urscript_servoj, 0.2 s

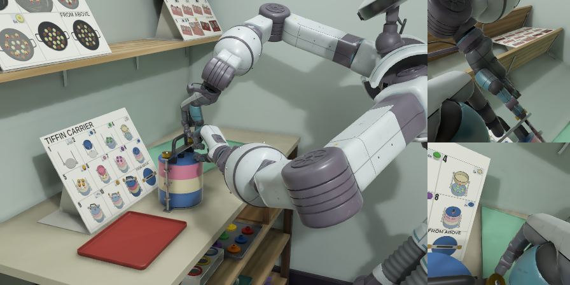R joints 135 23 -112 109 73 -93 128, 706 -19 198, 1 1 -100, 73 -68 0, 12, tips 20 36 153, 23 81 155, 9 55 79. L joints 92 65 -92 127 -59 -25 120, 664 79 181, 66 -51 -55, -32 48 -82, 3, tips 21 -41 153, 24 -75 155, 9 -54 93. Torso joints 455. Base. Camera 280 1416 635, 23 -93 -29, -97 -24 1
servoj([2.3533, 0.3947, -1.9574, 1.8947, 1.2656, -1.6211, 2.2366]) # right
rq_move(230) # right
set_thumb([0.020, 0.036, 0.153]) # right
set_index([0.023, 0.081, 0.155]) # right
set_middle([0.009, 0.055, 0.079]) # right
servoj([1.6029, 1.1412, -1.6076, 2.2102, -1.0348, -0.4401, 2.0912]) # left
rq_move(248) # left
set_thumb([0.021, -0.041, 0.153]) # left
set_index([0.024, -0.075, 0.155]) # left
set_middle([0.009, -0.054, 0.093]) # left
set_torso([0.455])
set_base([0.000, 0.000, 0.0000])

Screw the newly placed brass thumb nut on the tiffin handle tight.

servoj([2.3635, 0.4776, -1.9773, 1.9702, 1.1440, -1.4342, 1.9682]) # right
rq_move(228) # right
set_thumb([0.021, 0.035, 0.153]) # right
servoj([1.5891, 1.1331, -1.6100, 2.2003, -1.0502, -0.4432, 2.0998]) # left
rq_move(215) # left
set_thumb([0.022, -0.026, 0.156]) # left
set_index([0.023, -0.075, 0.155]) # left
set_middle([0.008, -0.054, 0.093]) # left
set_torso([0.457])
set_base([0.000, 0.000, -0.0001])
